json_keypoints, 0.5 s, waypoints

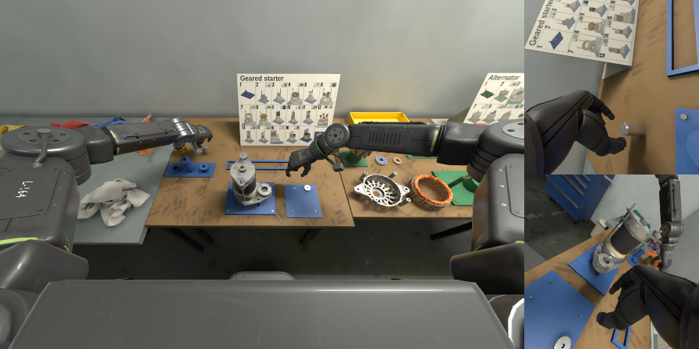R 472 -121 106, 0 0 -100, -2 100 0, 21, tips 12 16 104, 13 63 105, 5 36 62, -8 34 55, -17 33 50. L 665 252 67, 23 29 -93, -79 62 0, 21, tips 13 -16 104, 13 -63 106, 5 -37 63, -8 -34 56, -18 -33 50. Base. Head 0 56. Camera 126 0 627, 56 0 -83, 0 -100 0
{"right": {"points": [471.6, -120.7, 226.4, 472.3, -141.7, 106.4, 471.7, -100.2, 106.3], "thumb": [12.5, 15.6, 104.4], "index": [12.5, 63.0, 105.0], "middle": [4.8, 36.4, 62.1], "ring": [-8.1, 33.9, 55.1], "little": [-17.5, 32.8, 49.7]}, "left": {"points": [637.1, 216.8, 178.3, 649.1, 264.6, 67.0, 681.4, 239.3, 67.2], "thumb": [12.6, -16.3, 104.1], "index": [12.8, -62.8, 105.7], "middle": [5.5, -36.9, 62.7], "ring": [-8.5, -34.2, 55.8], "little": [-18.2, -32.7, 50.4]}, "base": [0.0, 0.0, 0.000], "head": [0.000, 0.978]}

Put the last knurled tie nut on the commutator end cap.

{"right": {"points": [469.3, -180.7, 171.7, 481.7, -196.8, 51.6, 457.0, -163.9, 51.7], "thumb": [12.6, 15.2, 103.8], "index": [12.4, 62.8, 104.9], "middle": [4.7, 36.5, 62.3], "ring": [-8.2, 33.9, 55.2], "little": [-17.2, 32.8, 49.8]}, "left": {"points": [637.3, 216.9, 178.2, 649.4, 264.4, 66.9, 681.3, 239.4, 67.0], "thumb": [12.5, -16.1, 103.8], "index": [12.8, -62.6, 105.7], "middle": [5.5, -36.9, 63.0], "ring": [-8.5, -34.3, 55.9], "little": [-18.0, -32.7, 50.4]}, "base": [0.1, 0.1, 0.000], "head": [0.001, 0.976]}
